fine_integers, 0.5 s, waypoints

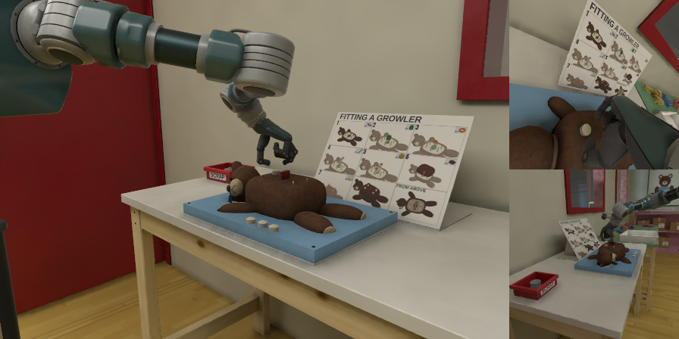R 532 -320 101, -2 -1 -100, 64 -77 -1, 20, tips 17 22 107, 19 71 108, 6 44 68, -10 42 59, -22 40 54. Base. Camera -389 -809 308, 84 51 -20, 52 -86 -2
53228,-31957,10149,-29507,-10719,347,2041,1709,2199,10705,1859,7117,10830,645,4363,6759,-973,4177,5890,-2161,3976,5358,0,0,0

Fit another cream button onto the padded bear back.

36966,-39813,10729,-29567,-10578,318,2005,1674,2264,10610,1747,7179,10793,644,4382,7427,-969,4063,6523,-2156,3953,5912,6,5,1
